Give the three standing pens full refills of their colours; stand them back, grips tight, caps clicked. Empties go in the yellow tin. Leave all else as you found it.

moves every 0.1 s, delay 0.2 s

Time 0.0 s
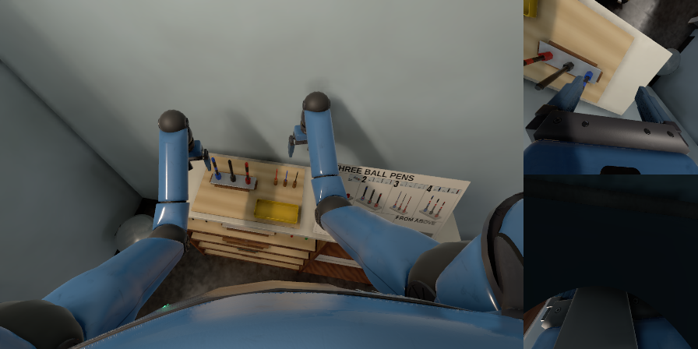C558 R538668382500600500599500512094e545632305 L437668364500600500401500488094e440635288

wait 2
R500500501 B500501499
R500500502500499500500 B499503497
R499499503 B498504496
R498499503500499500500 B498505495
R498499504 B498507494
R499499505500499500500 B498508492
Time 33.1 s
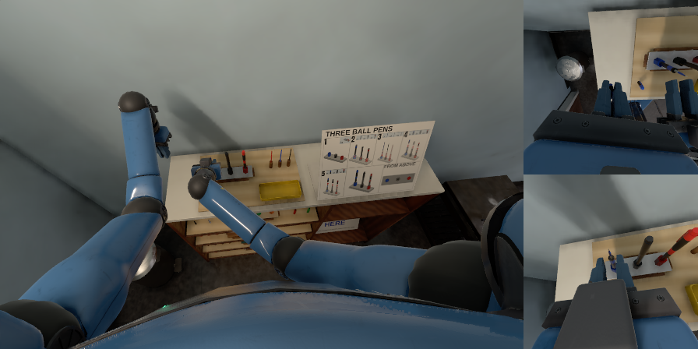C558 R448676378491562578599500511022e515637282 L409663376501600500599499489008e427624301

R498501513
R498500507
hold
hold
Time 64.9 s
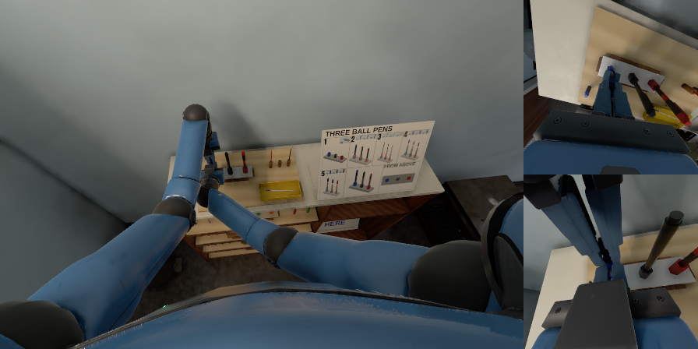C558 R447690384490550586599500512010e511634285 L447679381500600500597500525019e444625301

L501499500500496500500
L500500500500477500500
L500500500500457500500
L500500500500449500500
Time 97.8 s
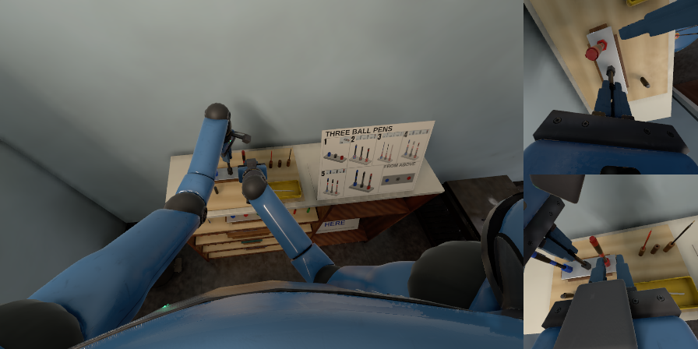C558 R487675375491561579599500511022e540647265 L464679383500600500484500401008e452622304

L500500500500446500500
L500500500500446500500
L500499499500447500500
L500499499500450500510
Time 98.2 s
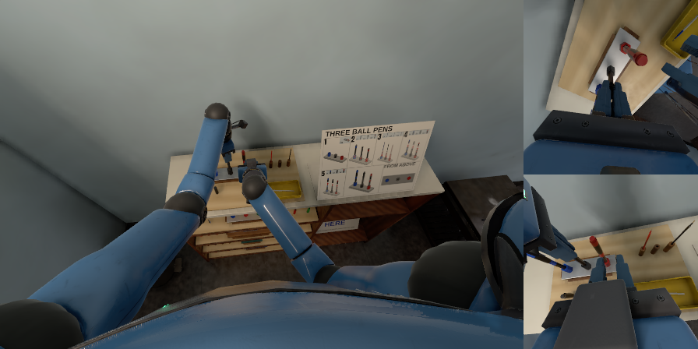C558 R487675375491561579599500511022e540647265 L464679383500600500561500420008e452622304

L500500500500469500509
L500500500500489500500
hold
hold
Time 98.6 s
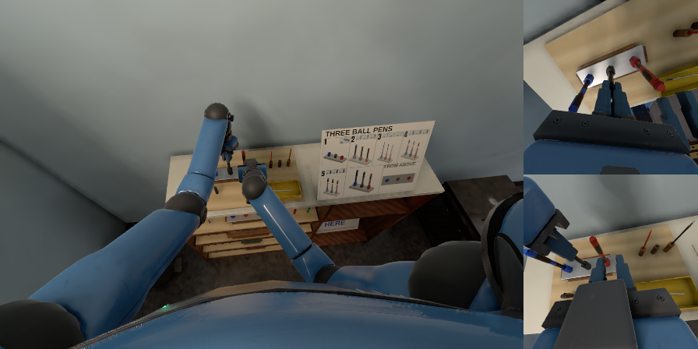C558 R487675375491561579599500511022e540647265 L464679383500600500591500458008e452622304

hold
L500500500500504500500
L500500500500523500500
L500499500500543500500
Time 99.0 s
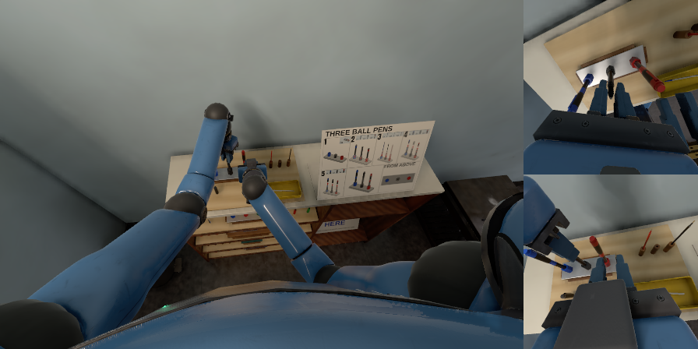C558 R487675375491561579599500511022e540647265 L464679383500600500590500456017e452622304

L500499500500552500500
L500500500500553500500
L500500499500554500500
L500499499500554500500
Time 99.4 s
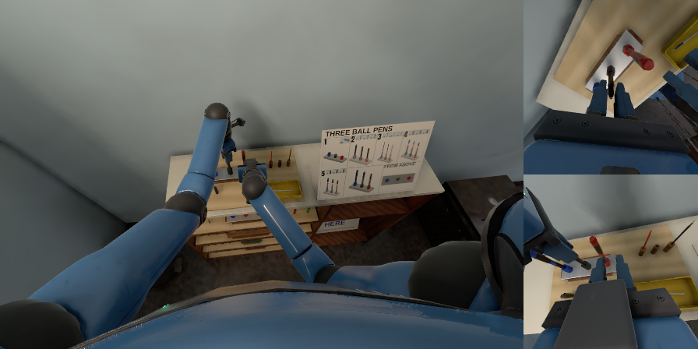C558 R487675375491561579599500511022e540647265 L464679383500600500538500408017e452622304

L500500500500553500500
L500500500500553500500
L500500500500554500500
L500499500500554500500
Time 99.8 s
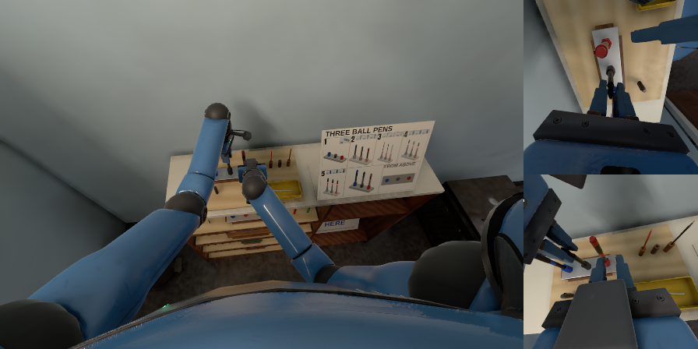C558 R487675375491561579599500511022e540647265 L464679383500600500459500409017e452622304

L500499500500553500500
L500500499500553500500
L500500499500554500500
L500500500500554500500
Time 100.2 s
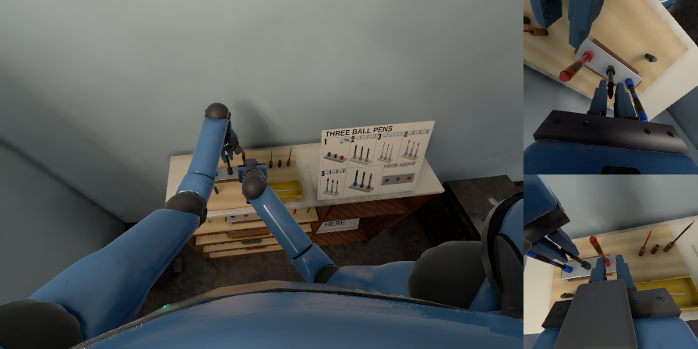C558 R487675375491561579599500511022e540647265 L464679383500600500406500467017e452622304

L500500500500554500500
L500500500500553500500
L500499500500553500500
L500499500500554500500
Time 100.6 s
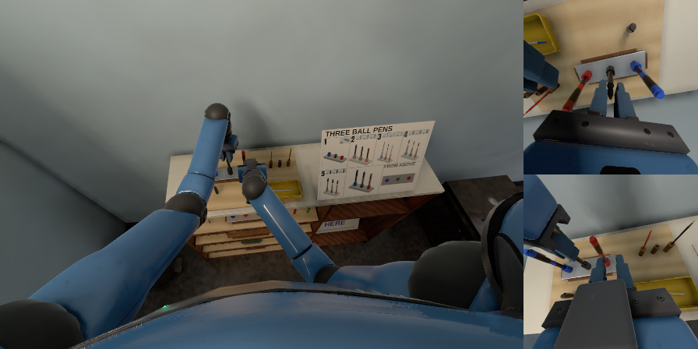C558 R487675375491561579599500511022e540647265 L464679383500600500411500546017e452623303

L500499500500554500500
L500500499500554500500
L500500499500553500500
L500500500500553500500
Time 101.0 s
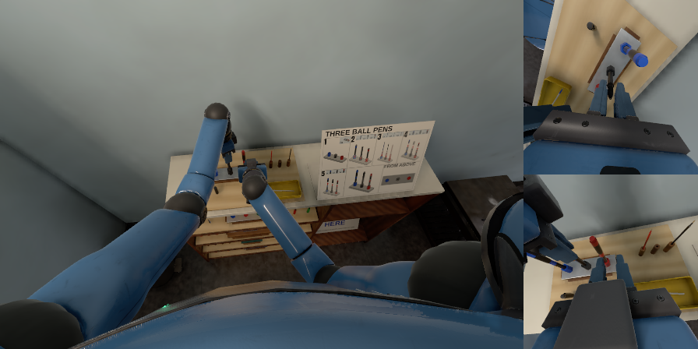C558 R487675375491561579599500511022e540647265 L464679383500600500473500596017e452622304

L500500500500554500500
L500499500500554500500
L500499500500553500500
L501500500501553500500
